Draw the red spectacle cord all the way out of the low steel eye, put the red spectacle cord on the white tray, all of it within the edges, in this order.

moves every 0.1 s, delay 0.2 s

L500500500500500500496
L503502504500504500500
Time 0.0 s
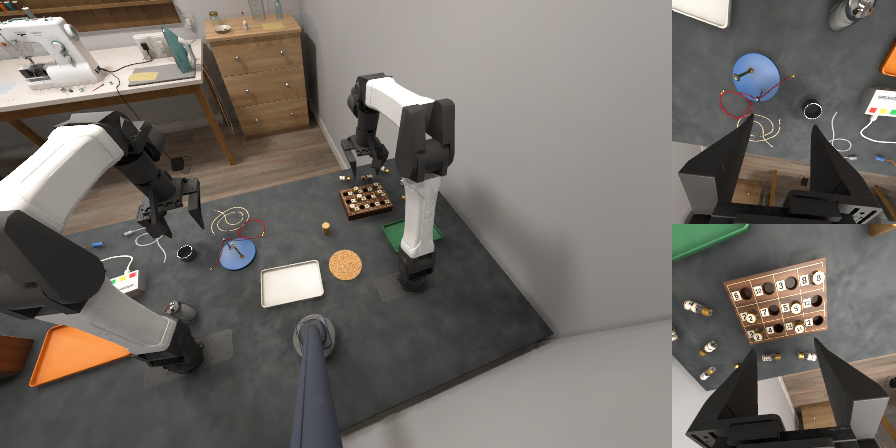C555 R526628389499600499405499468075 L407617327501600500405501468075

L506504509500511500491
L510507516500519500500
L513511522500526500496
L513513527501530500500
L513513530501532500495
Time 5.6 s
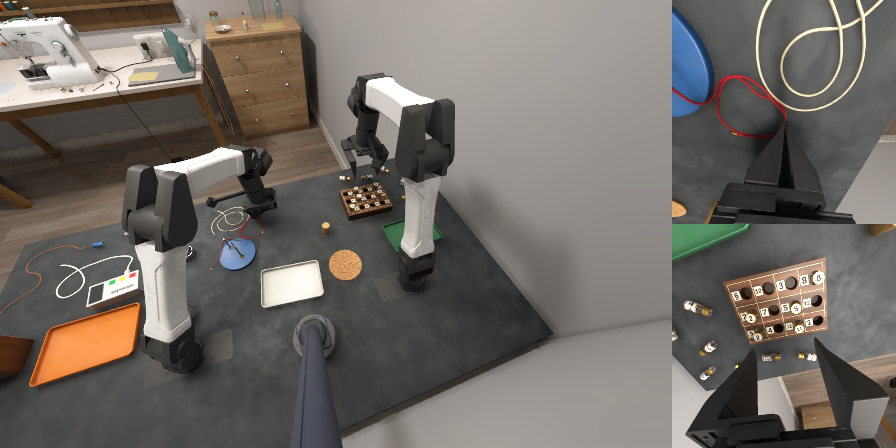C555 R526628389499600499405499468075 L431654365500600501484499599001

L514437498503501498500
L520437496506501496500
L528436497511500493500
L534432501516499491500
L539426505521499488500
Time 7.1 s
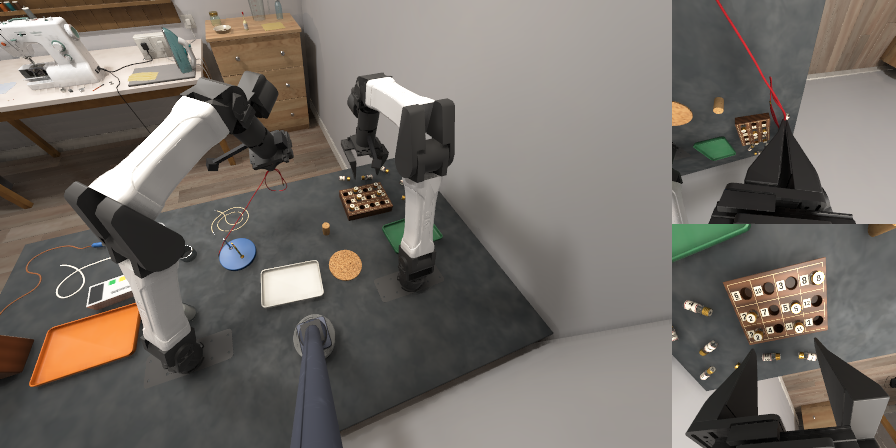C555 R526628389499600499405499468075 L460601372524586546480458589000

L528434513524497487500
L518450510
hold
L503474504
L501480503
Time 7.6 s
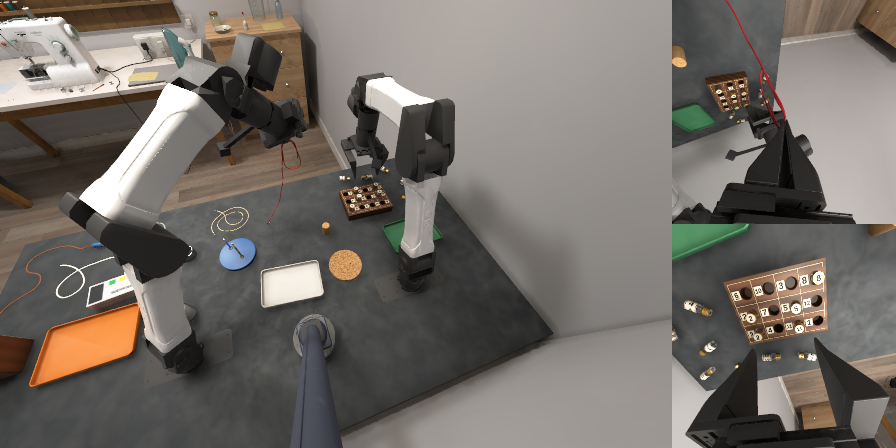C555 R526628389499600499405499468075 L471583376534569563473442577000

hold
hold
hold
hold
hold
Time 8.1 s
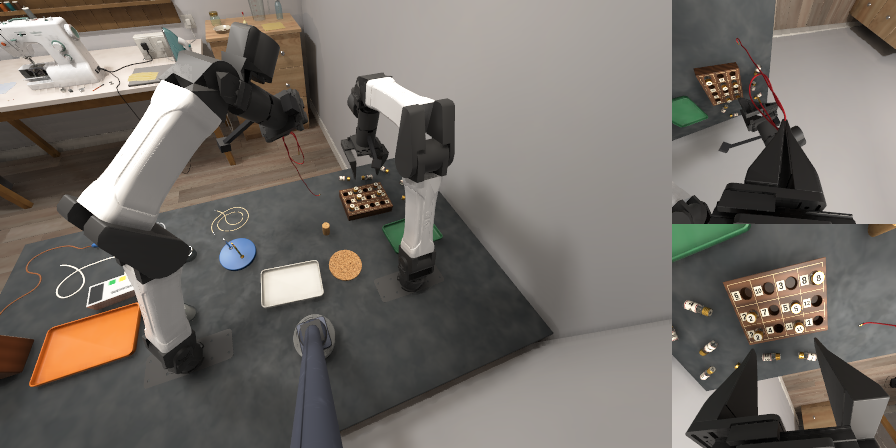C555 R526628389499600499405499468075 L471580376535566566471440575000

hold
hold
hold
hold
hold
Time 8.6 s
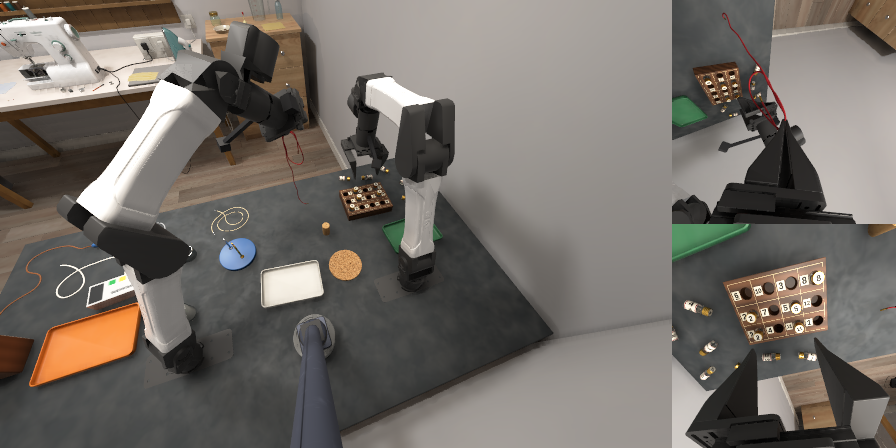C555 R526628389499600499405499468075 L471580376535566566471440575000

hold
hold
hold
hold
hold
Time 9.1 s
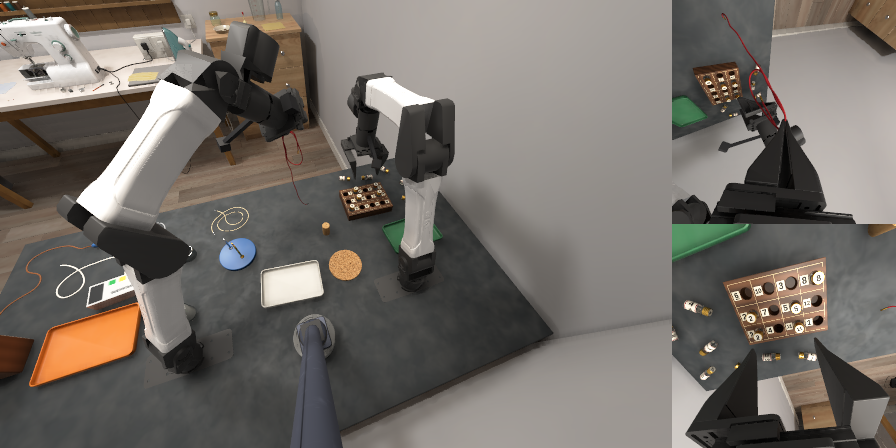C555 R526628389499600499405499468075 L471580376535566566471440575000

hold
hold
hold
hold
hold
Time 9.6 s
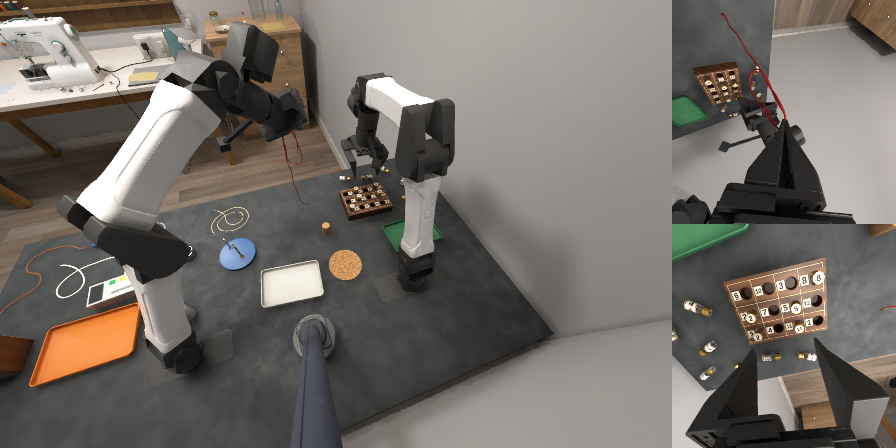C555 R526628389499600499405499468075 L471580376535566566471440575000

hold
hold
hold
hold
hold
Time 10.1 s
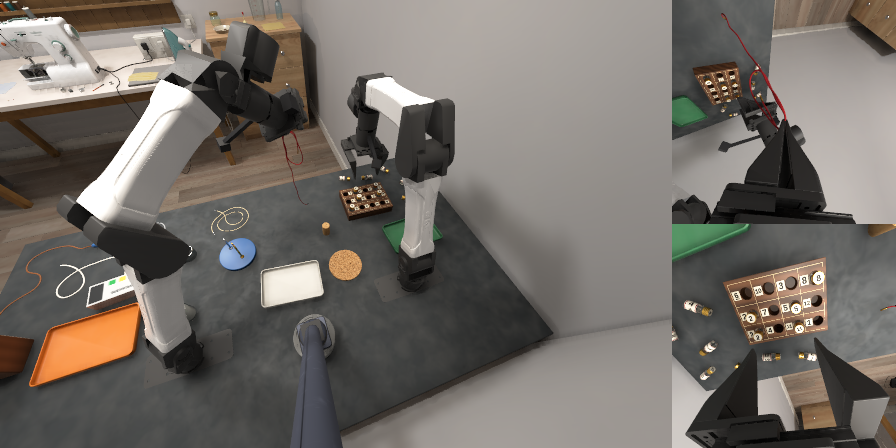C555 R526628389499600499405499468075 L471580376535566566471440575000

hold
hold
hold
L501488497
L500486491503499497500
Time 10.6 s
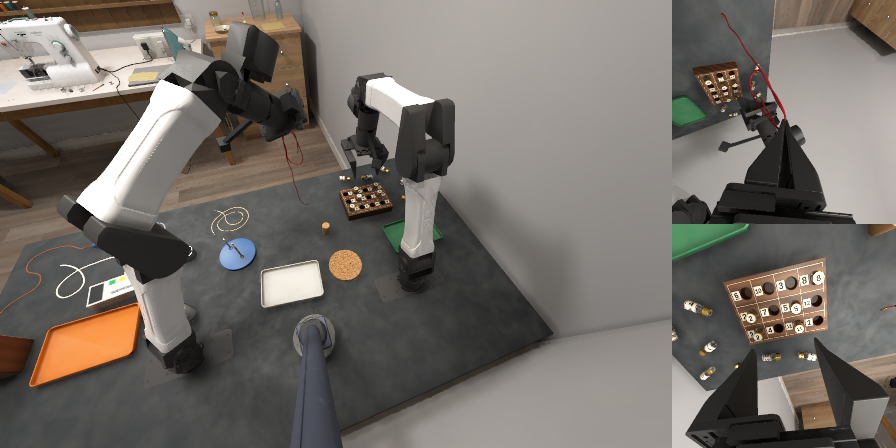C555 R526628389499600499405499468075 L471580376535566566471440575000

L499481483
L498476473502499496500
L495470460501499495500
L493466450500499493500
L491466438498499493500
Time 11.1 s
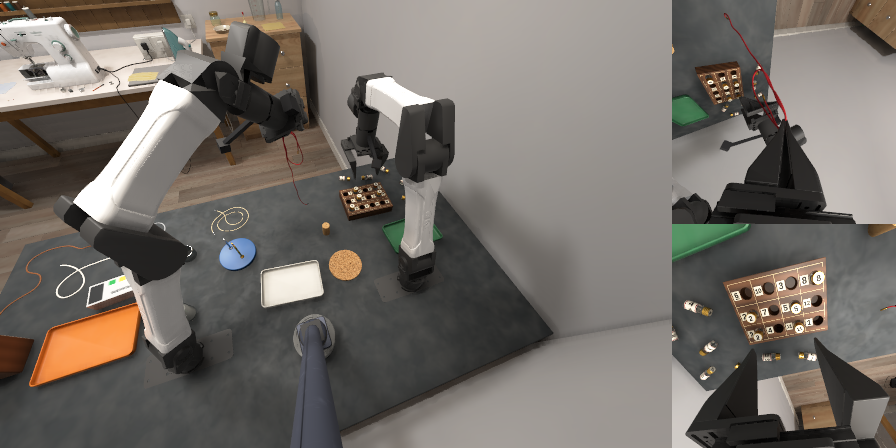C555 R526628389499600499405499468075 L471579373536566566471441575000

L489470428495499493500
L489477421492500493500
L489484417490500493500
L488491415488500494500
L487497414486500494500
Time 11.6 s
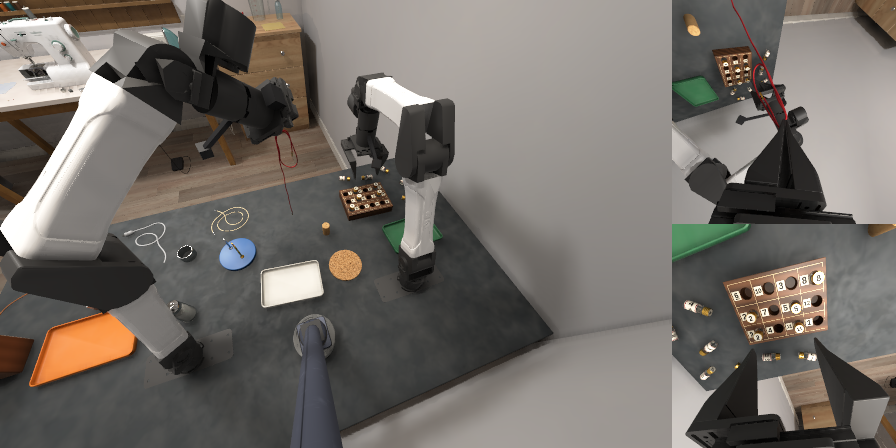C555 R526628389499600499405499468075 L471567355542562566467443575000

L486501413485500494500
L485505414485500493500
L484508417485500494500
L484510422485500494500
L486510432487499495500
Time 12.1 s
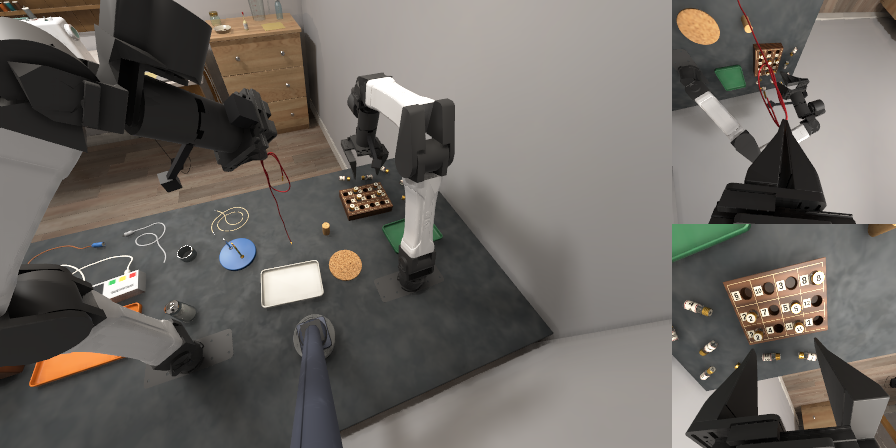C555 R526628389499600499405499468075 L469564329550565557466454582000

L488510444488499496500
L490510456490498497500
L491509467491497499500
L492508477494497500500
L492506486
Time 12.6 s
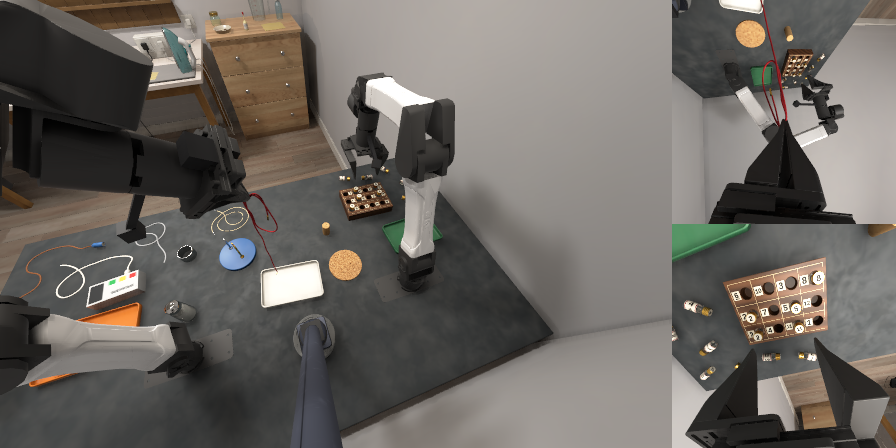C555 R526628389499600499405499468075 L466565308557567547466467588000

hold
hold
hold
hold
hold
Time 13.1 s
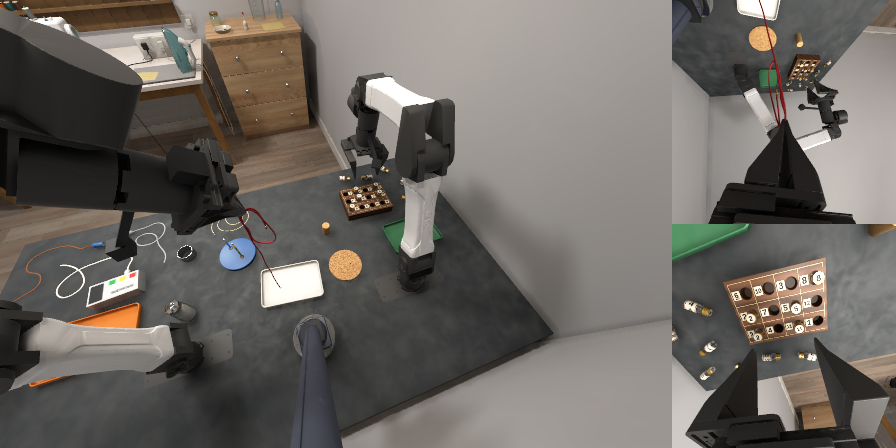C555 R526628389499600499405499468075 L466566305557569546464470589000

hold
hold
hold
hold
hold
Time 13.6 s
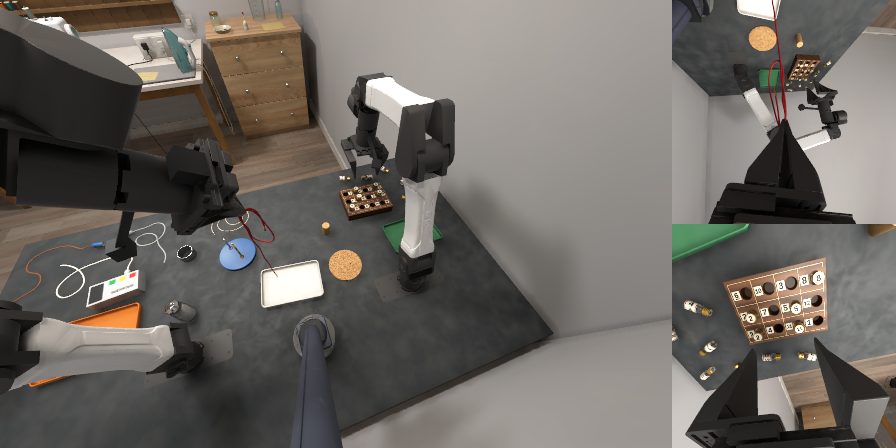C555 R526628389499600499405499468075 L466566305557569546464470589000

hold
hold
hold
hold
hold
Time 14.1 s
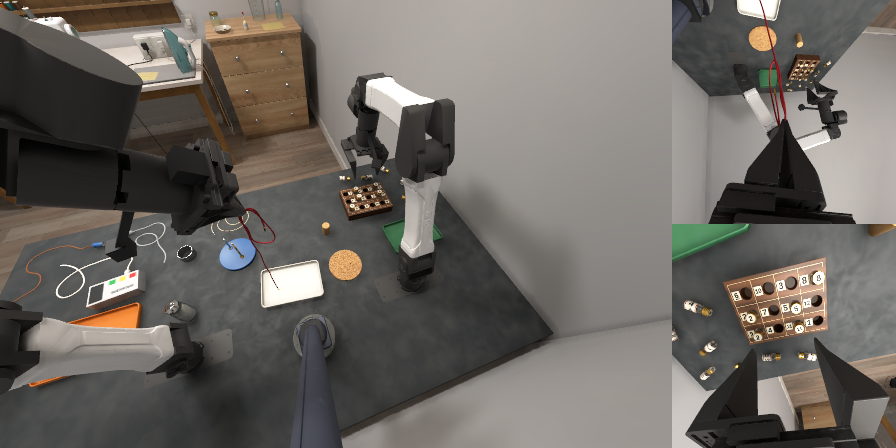C555 R526628389499600499405499468075 L466566305557569546464470589000

hold
hold
hold
hold
hold
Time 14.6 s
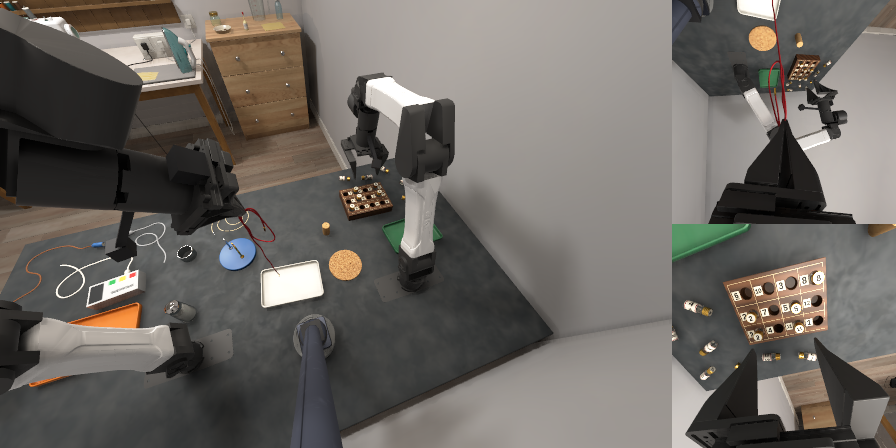C555 R526628389499600499405499468075 L466566305557569546464470589000

hold
hold
hold
hold
hold
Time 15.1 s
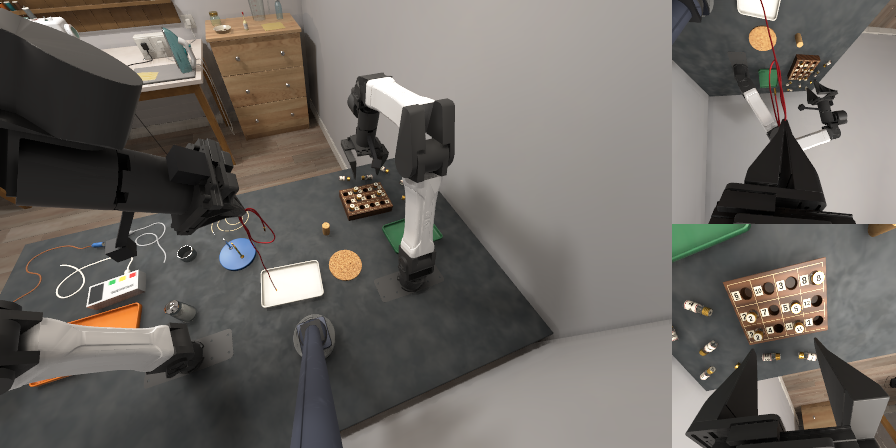C555 R526628389499600499405499468075 L466566305556569546464470589000

hold
hold
hold
hold
hold
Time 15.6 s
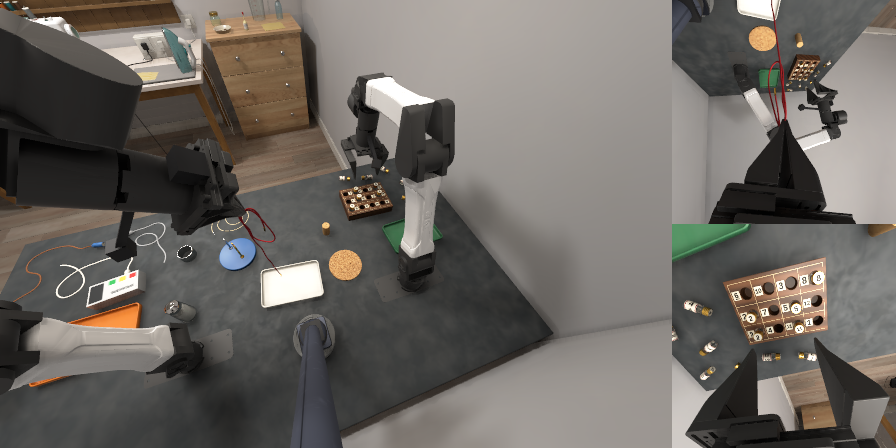C555 R526628389499600499405499468075 L466566305556569546464470589000

hold
hold
hold
hold
hold
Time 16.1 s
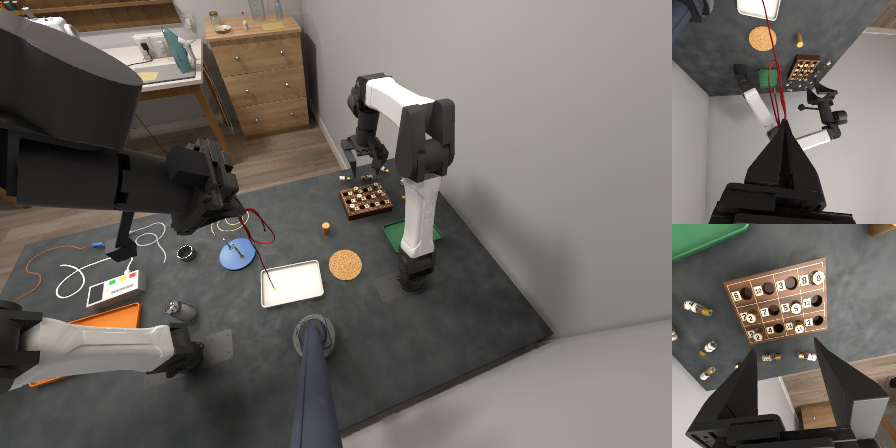C555 R526628389499600499405499468075 L466566304556569546464470589000

hold
hold
hold
hold
hold
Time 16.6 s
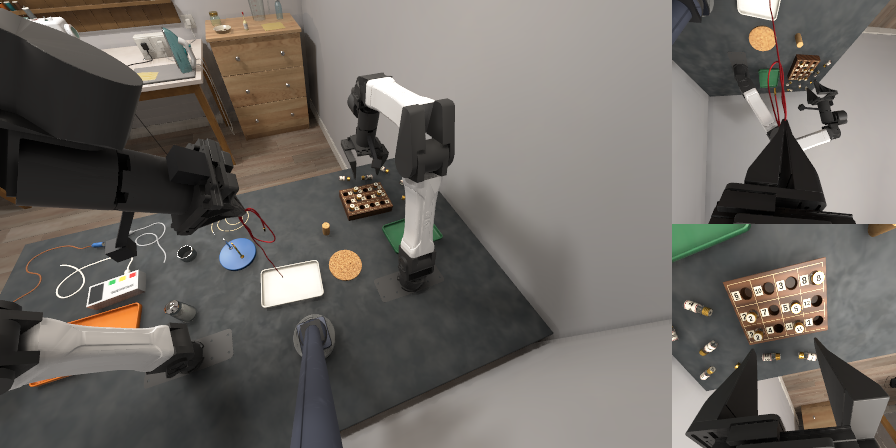C555 R526628389499600499405499468075 L466566304556569546464470589000

hold
hold
hold
hold
hold
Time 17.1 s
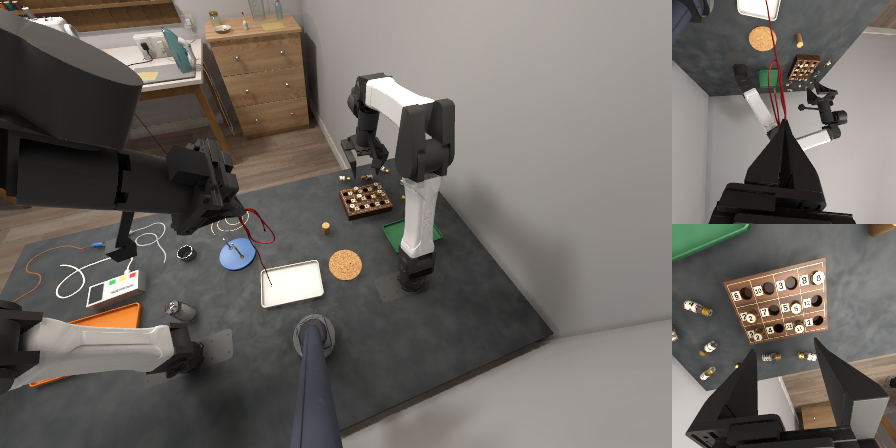C555 R526628389499600499405499468075 L466566304556569546464470589000

hold
hold
hold
hold
hold
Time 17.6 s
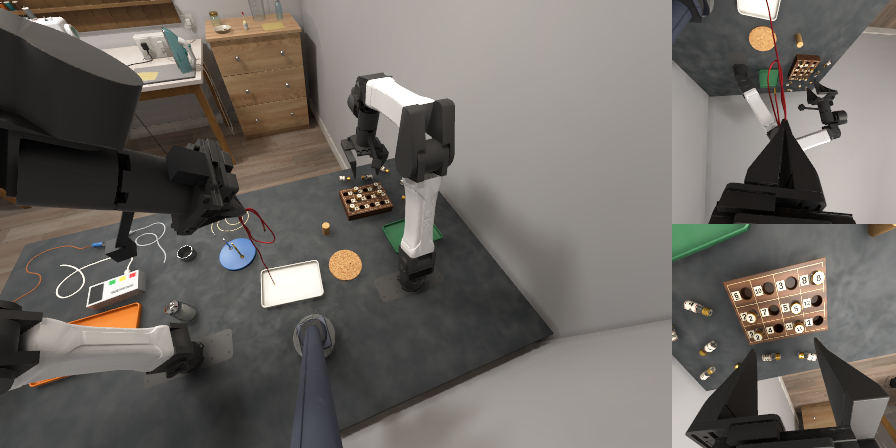C555 R526628389499600499405499468075 L466566304556569546464470589000

hold
hold
hold
hold
hold
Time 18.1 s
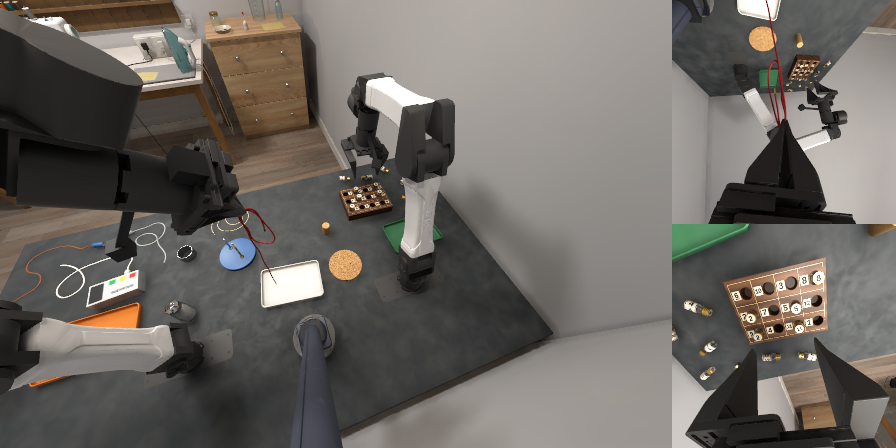C555 R526628389499600499405499468075 L466566304556569546464470589000

hold
hold
hold
hold
hold
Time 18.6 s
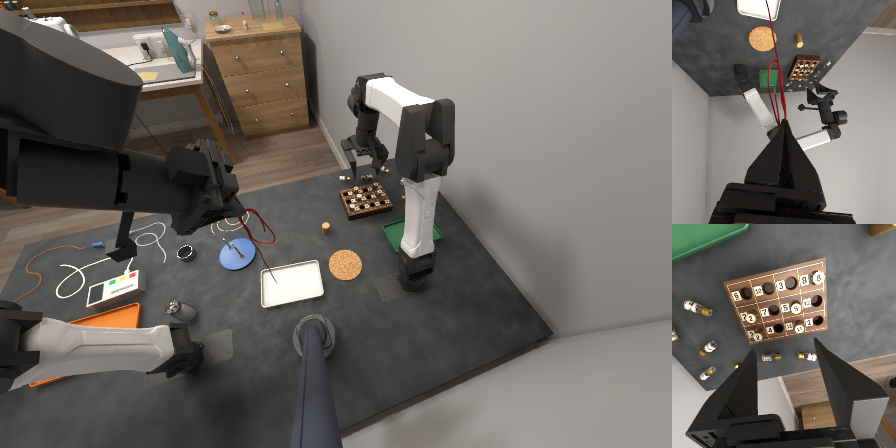C555 R526628389499600499405499468075 L466566304556569546464470589000

hold
hold
L495513496497499504500
L496523496495499506500
L498536497492499509500
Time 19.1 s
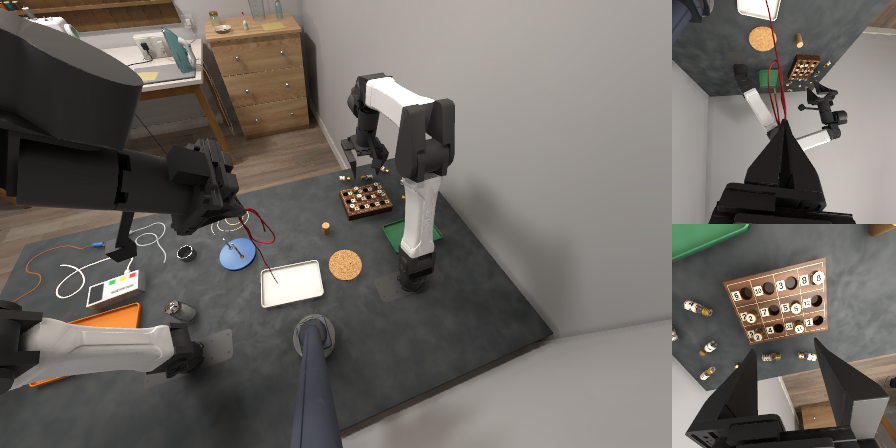C555 R526628389499600499405499468075 L466566304556569546464470589000

L503544499490499511500
L511545502489499512500
L521542504489500511500
L532542508488500510500
L539545510487500511500
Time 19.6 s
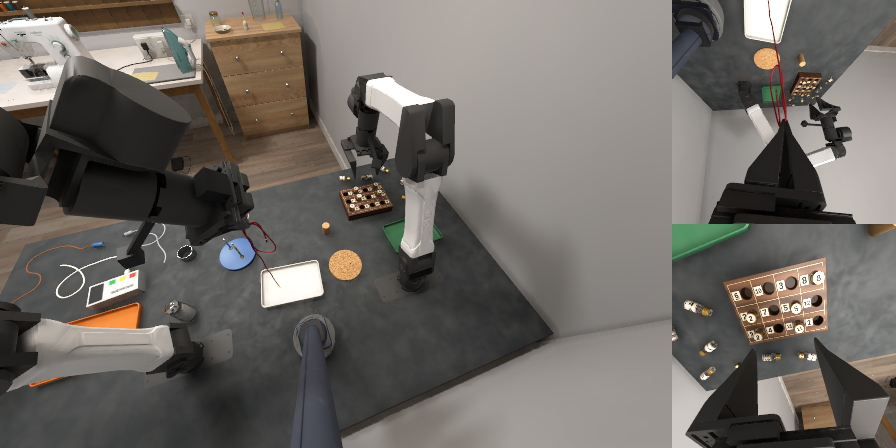C555 R526628389499600499405499468075 L465577304548578540467474591000

L542546509487501510500
L542545508487501510500
L540543509488500509500
L536540511489500508500
L525538516490500509500
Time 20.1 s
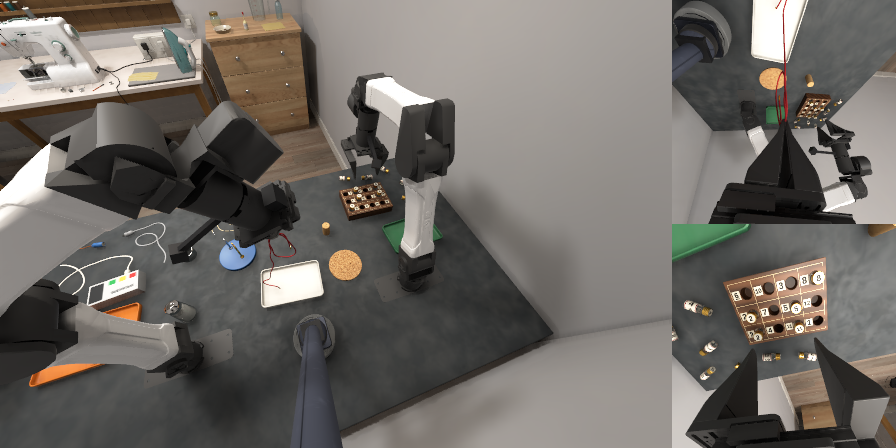C555 R526628389499600499405499468075 L475592307535589528471482594000

L511537518491499510500
L495536515491499511500
L482536510491500512500
L471537503490500512500
L464541494489501514500
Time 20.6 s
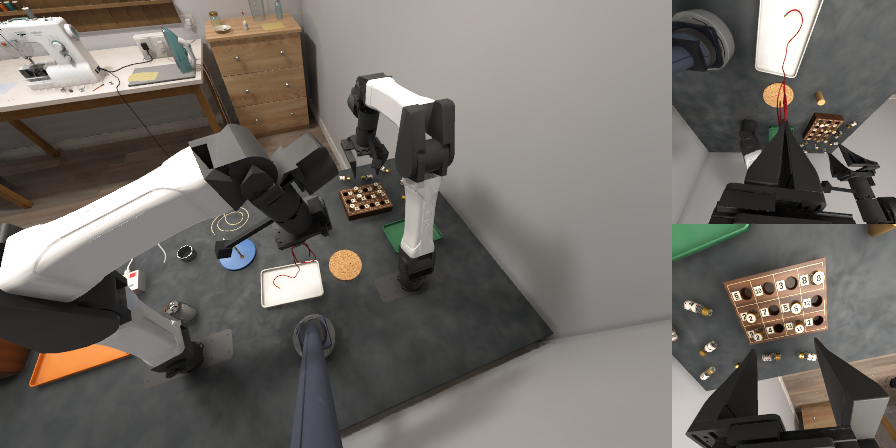C555 R526628389499600499405499468075 L481605312523595519471489595000

L462541491488502514500
L462537491489502512500
L462533491490502510500
L463531490492502508500
L471531486
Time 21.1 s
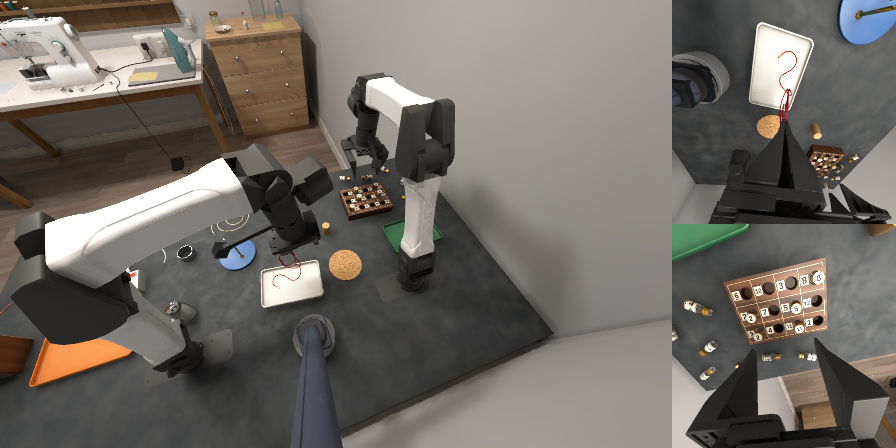C555 R526628389499600499405499468075 L469618311506600506472496596000

L482532482497502502500
L500534485
L517537491
L531538500
L540540506
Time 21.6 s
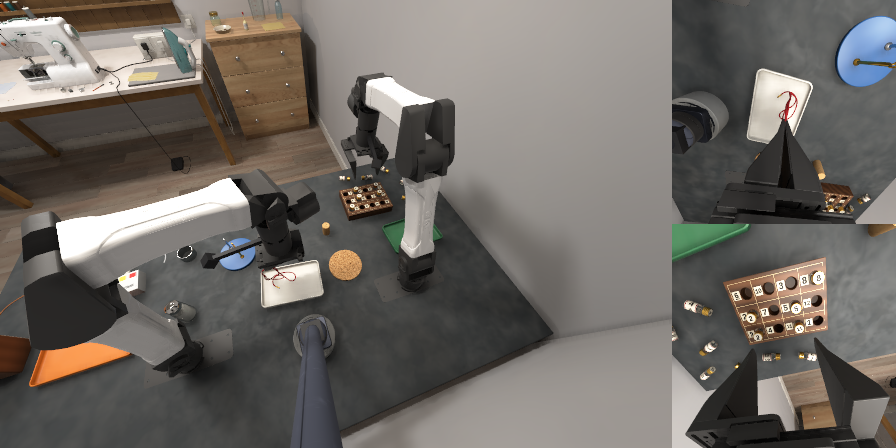C555 R526628389499600499405499468075 L459630305496600498473501596000

L543545510
L543548510
L544546510
L546542511
L545536512
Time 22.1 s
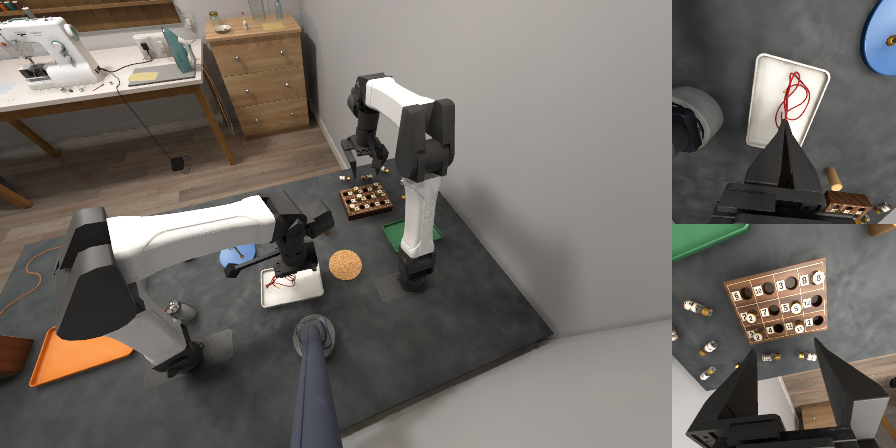C555 R526628389499600499405499468075 L468642306496600499474500597000

L543530513
L534522511
hold
hold
L511504502
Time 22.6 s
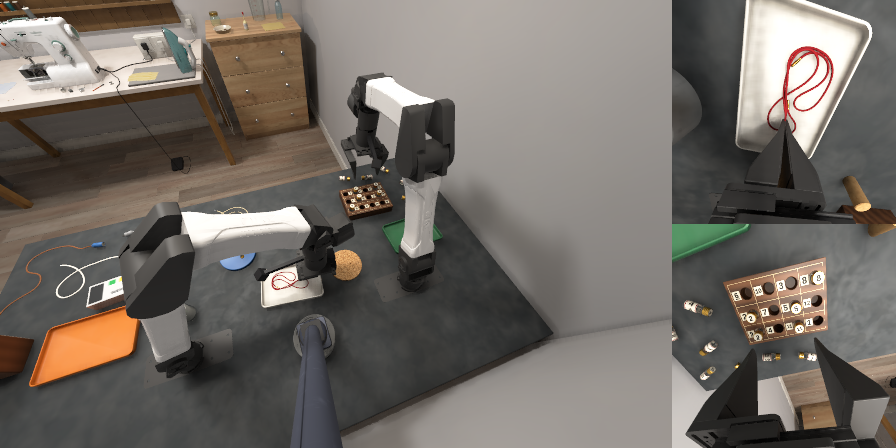C555 R526628389499600499405499468075 L479653309497600500474500597000

hold
hold
hold
hold
hold
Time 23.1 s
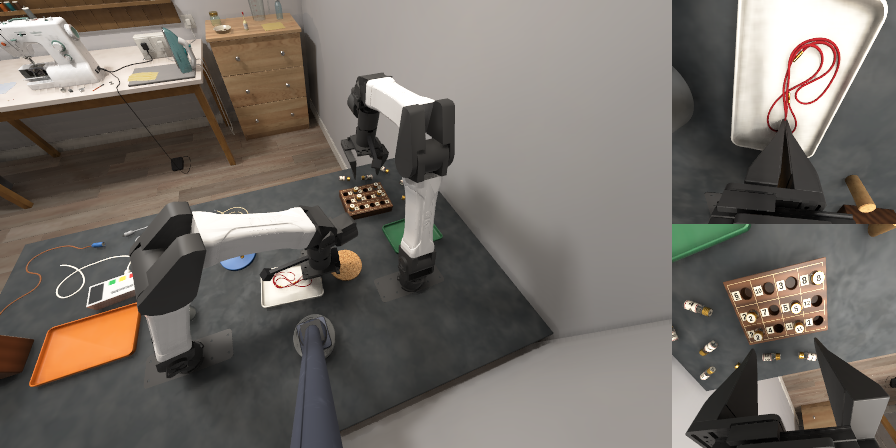C555 R526628389499600499405499468075 L481654310498600500474499596000

hold
hold
hold
hold
hold
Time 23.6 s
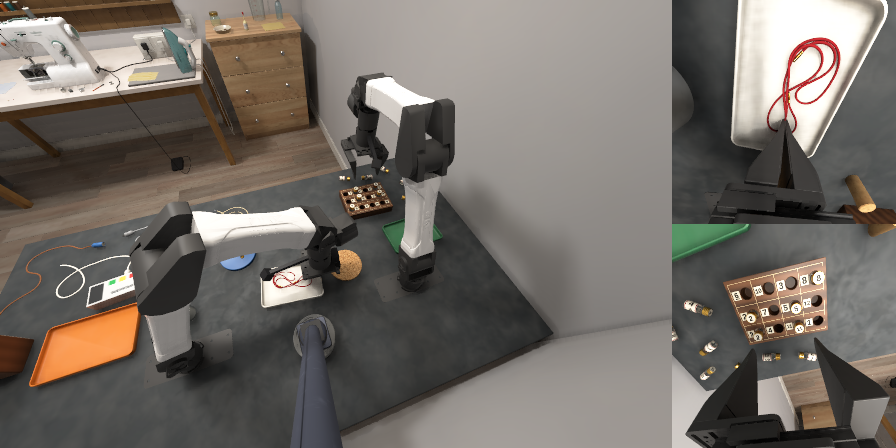C555 R526628389499600499405499468075 L481654310498600500474499596000

hold
hold
hold
hold
hold
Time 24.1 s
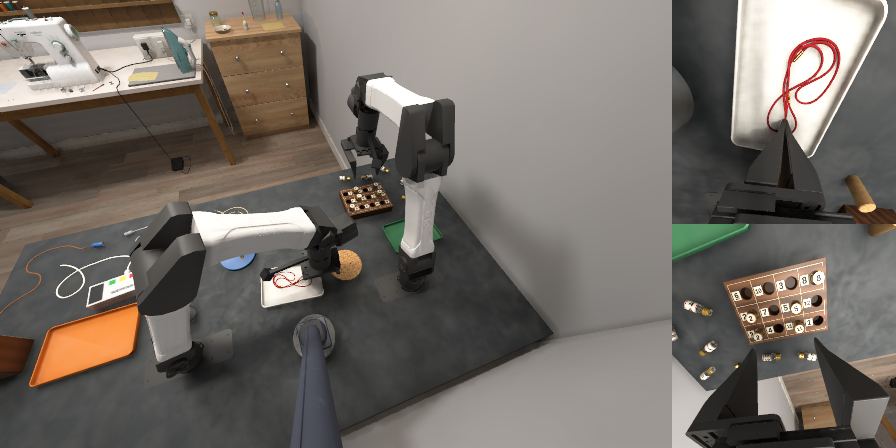C555 R526628389499600499405499468075 L481654310498600500474499596000

hold
hold
hold
hold
hold
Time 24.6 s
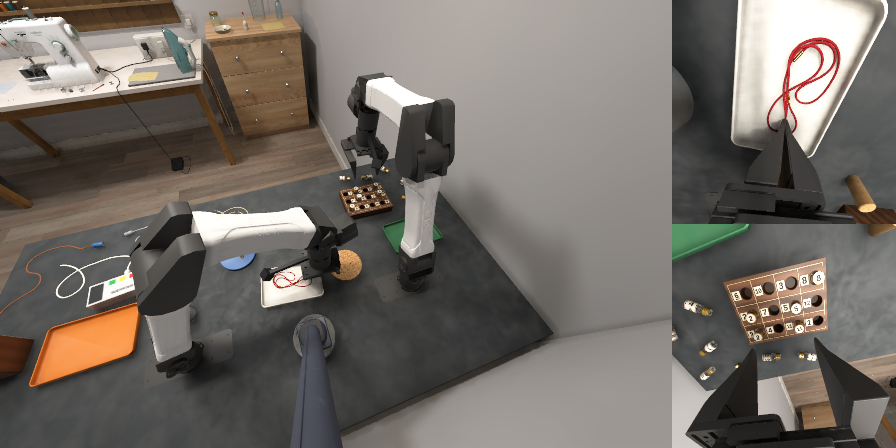C555 R526628389499600499405499468075 L481654310498600500474499596000

hold
hold
hold
hold
hold
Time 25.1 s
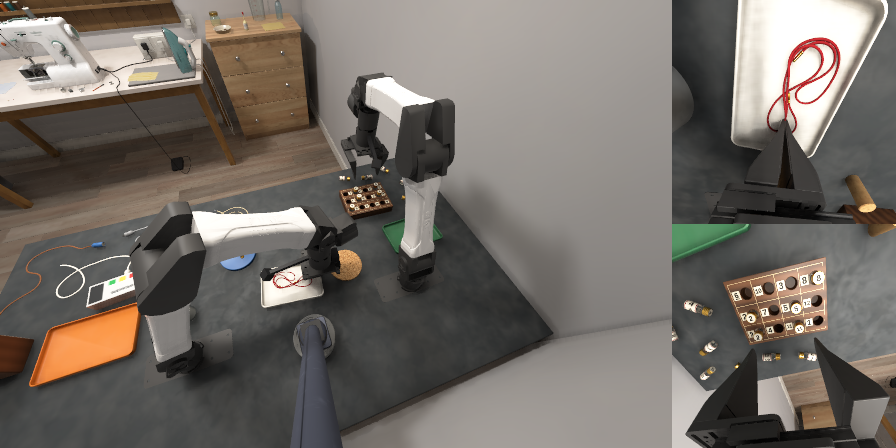C555 R526628389499600499405499468075 L481654310498600500474499596000

hold
hold
hold
hold
hold
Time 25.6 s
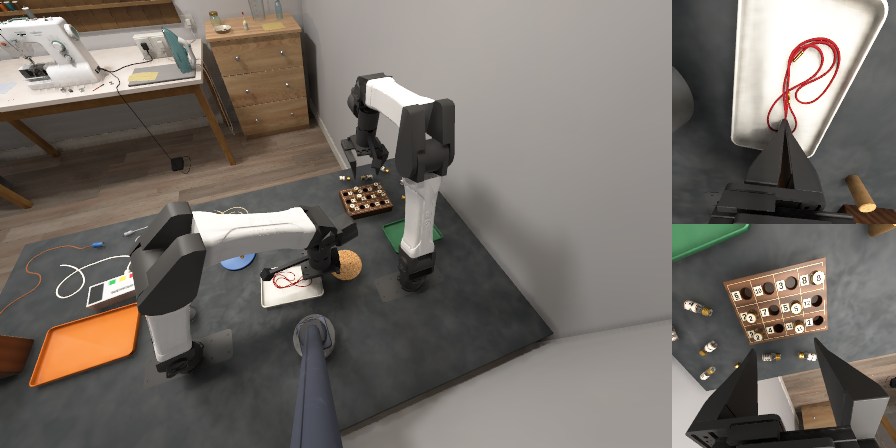C555 R526628389499600499405499468075 L481654310498600500474499596000

hold
hold
L507503500500499498518
hold
hold
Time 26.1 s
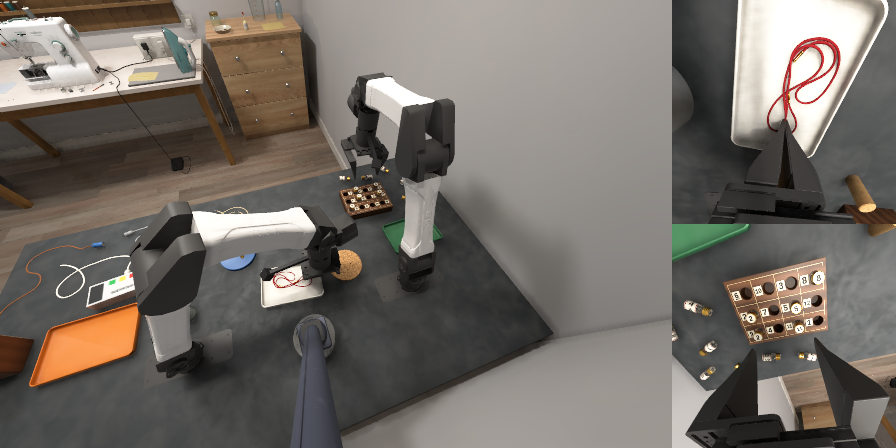C555 R526628389499600499405499468075 L481654310498600500474499596000

L507503500
hold
L506497500
L506489500499500499508
L505476501
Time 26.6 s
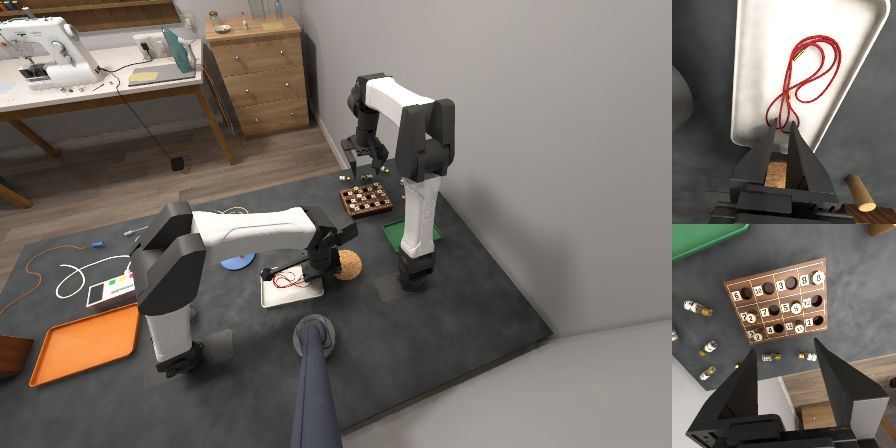C555 R526628389499600499405499468075 L481654310499600501473499596018

L504460503500500499520
L498448506
L489440510499500499519
L481436513
L475435516499500500510
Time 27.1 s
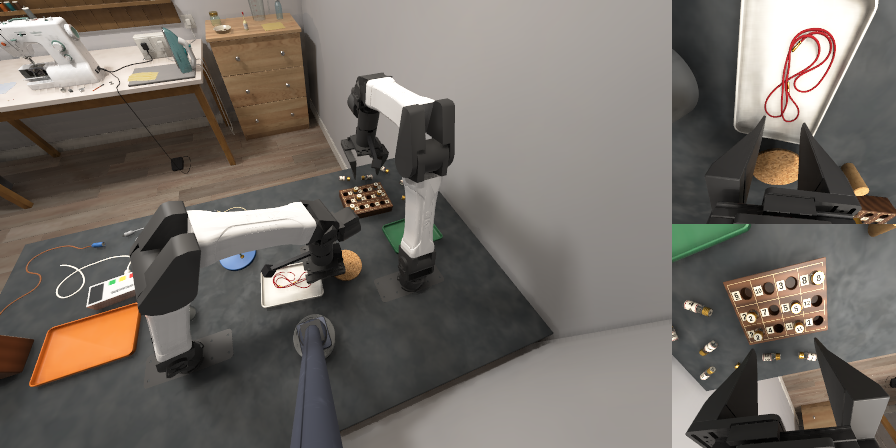C555 R526628389499600499405499468075 L483647312500600501473499596057

L474440516
L476448512
L481461505
hold
L490481498
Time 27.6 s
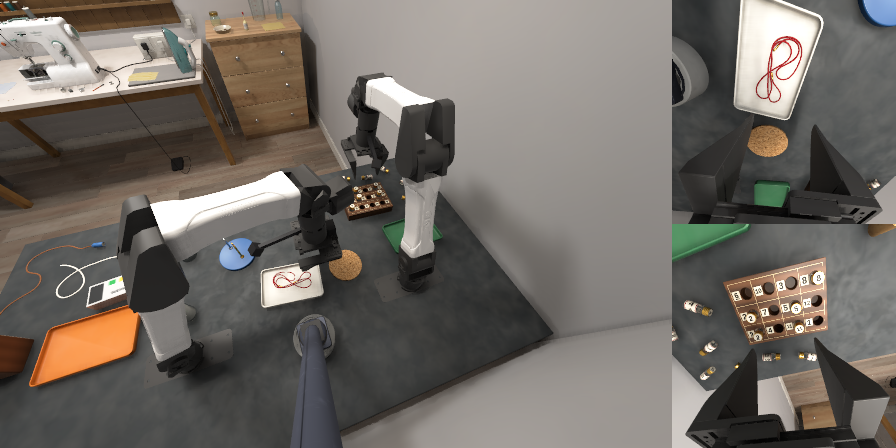C555 R526628389499600499405499468075 L477631318500600502471499596075

hold
hold
hold
L499489501501501497500
hold
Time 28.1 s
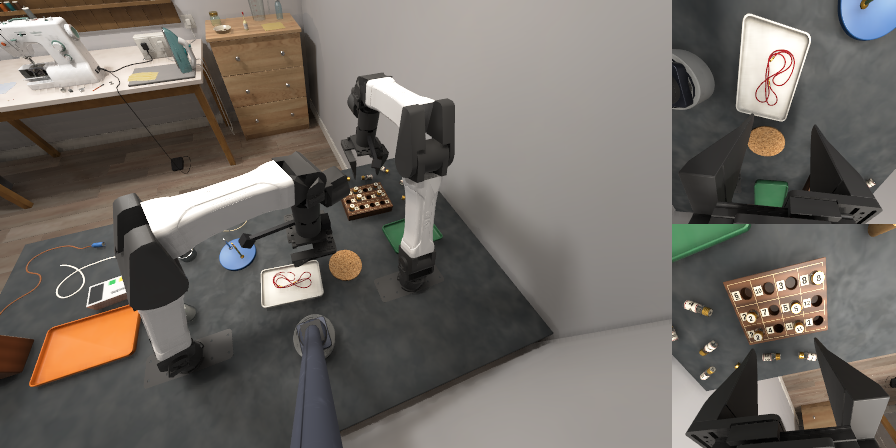C555 R526628389499600499405499468075 L474628317497600499472500596075

hold
hold
hold
hold
hold
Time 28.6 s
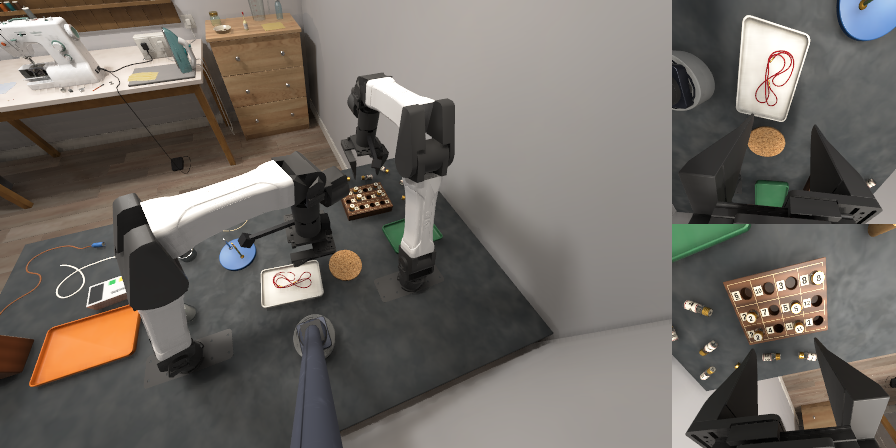C555 R526628389499600499405499468075 L474627318497600499473500596075

hold
hold
hold
hold
hold
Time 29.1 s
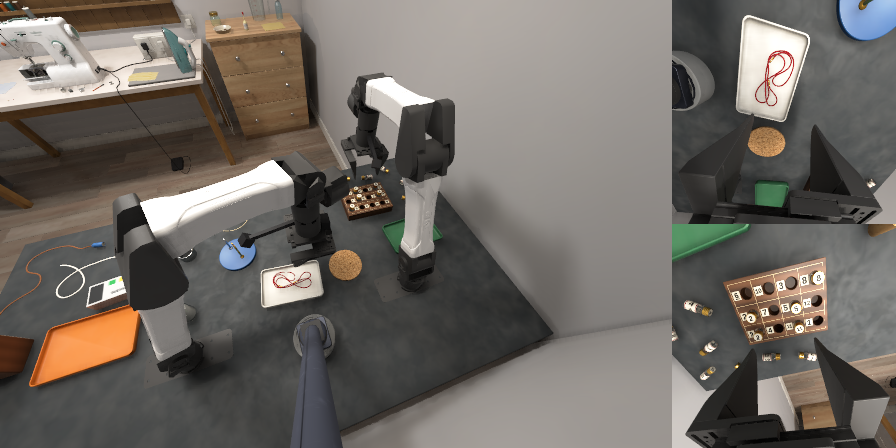C555 R526628389499600499405499468075 L474627318497600499473500596075

done
